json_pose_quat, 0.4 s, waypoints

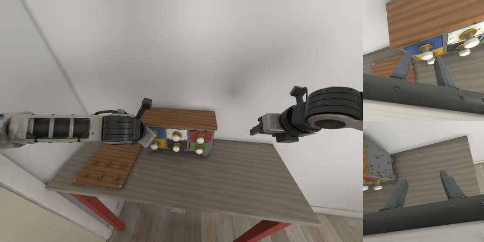R 472 -216 236, 56 2 -83, 5 -100 0, 62. L 453 196 200, 71 8 -70, -31 -86 -41, 44. Base. Camera 125 14 527, 78 12 -62, 16 -99 0
{"right": {"position": [0.472, -0.216, 0.236], "rotation": [0.006, -0.955, -0.022, -0.296], "gripper": 0.062}, "left": {"position": [0.453, 0.196, 0.200], "rotation": [0.138, -0.891, 0.231, -0.364], "gripper": 0.044}, "base": [0.000, 0.000, 0.000]}

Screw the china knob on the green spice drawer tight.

{"right": {"rotation": [0.008, -0.953, -0.021, -0.303]}, "left": {"position": [0.453, 0.258, 0.231], "rotation": [0.026, -0.951, 0.031, -0.305]}}
